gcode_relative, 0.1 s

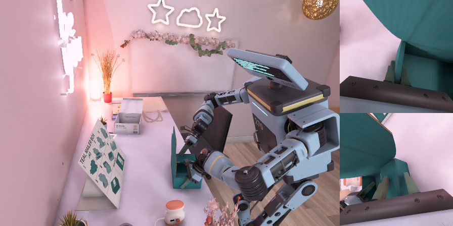R 511 -115 73, 59 42 -69, 0 -85 -52, 42. L 526 94 24, 56 0 -83, -3 -100 -3, 10. Base. Camera 706 1017 839, -9 -91 -40, -100 8 5

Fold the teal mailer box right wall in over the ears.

T1 G91 G1 X2.5 Y0.7 Z-2.3 A-3.7 B0.2 C0.0 S41.5
T2 G91 G1 X0.0 Y0.0 Z0.0 A0.0 B0.0 C0.0 S8.3
